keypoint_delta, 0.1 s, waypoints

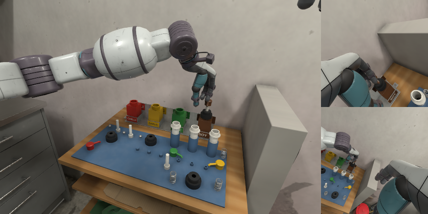R 174 -38 209, 0 100 0, 46 0 89, 119, tips 21 -14 152, 30 130 154, 6 130 155. L 164 262 609, 3 100 4, -70 5 -72, 45, tips 21 -26 153, 29 -91 155, 6 -91 155. Camera 472, 1 44 90, 100 -2 0

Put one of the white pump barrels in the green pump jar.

R500501501501500499501500499t500500500i500500500 L513503478502501505503501491t499502500i501500500m500500500
